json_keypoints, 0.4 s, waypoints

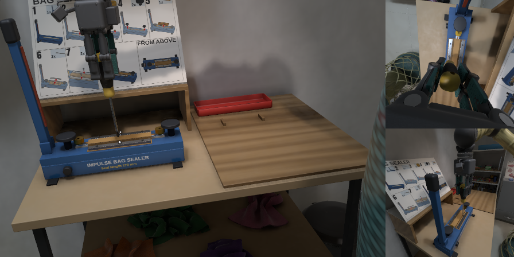R 780 -2 253, 0 0 -100, 67 -75 0, 31. Base. Camera 80 422 435, 66 -64 -40, -72 -69 -7
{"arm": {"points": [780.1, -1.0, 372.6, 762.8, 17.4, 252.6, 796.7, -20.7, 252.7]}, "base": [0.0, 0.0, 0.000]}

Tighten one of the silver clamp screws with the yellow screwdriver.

{"arm": {"points": [777.4, -0.4, 371.8, 767.5, -2.3, 251.8, 787.5, -1.5, 251.8]}}
